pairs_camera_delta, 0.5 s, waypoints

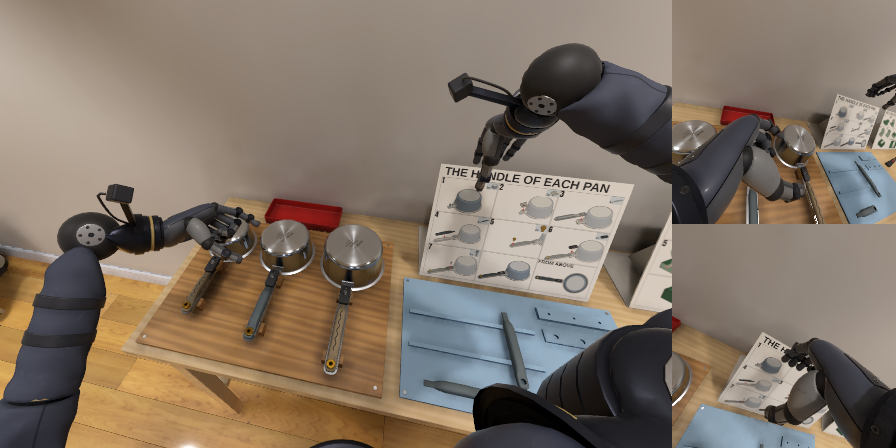R 276 -102 533, 0 70 72, 34 -67 66, 72, tips 15 4 124, 21 90 126, 4 90 125, -12 91 122, -28 91 109. L -172 28 529, 85 45 26, -14 68 -72, 52, tips 15 -1 124, 16 -92 125, 6 -44 74, -10 -40 66, -22 -39 60. Base. Head -23 46. Camera 1433, 0 -70 -72

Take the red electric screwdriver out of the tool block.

R: position x=+127 y=+3 z=+16 rotation rx=+0.2 ry=+9.5 rz=+9.7 grip=+1 thumb thumb_x=+0 thumb_y=+0 thumb_z=+0 index index_x=+0 index_y=+0 index_z=-1 middle middle_x=+0 middle_y=+0 middle_z=+0 ring ring_x=+0 ring_y=+0 ring_z=+0 little little_x=+0 little_y=+1 little_z=+0 | L: position x=+43 y=-11 z=+25 rotation rx=+0.8 ry=+8.0 rz=-3.4 thumb thumb_x=+0 thumb_y=+0 thumb_z=+0 index index_x=+0 index_y=+0 index_z=+0 middle middle_x=+0 middle_y=+0 middle_z=-1 ring ring_x=+0 ring_y=+0 ring_z=+0 little little_x=+0 little_y=+0 little_z=-1 | base forward=+0 left=+0 turn_left=+0.0 | head pan=-0.1 tilt=+0.0
